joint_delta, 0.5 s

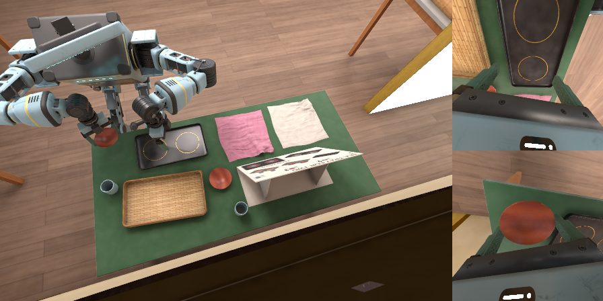R joints 144 16 -94 113 -82 82 -112, 435 5 76, 14 7 -99, -47 88 -1, 101. L joints 146 51 -90 105 99 -107 136, 509 292 142, 2 15 -99, -99 13 0, 110. Torso joints 249. Base. Camera 983 433 999, -39 11 -91, 17 98 4

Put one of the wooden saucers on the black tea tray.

R498493504514498496508481 B500500500
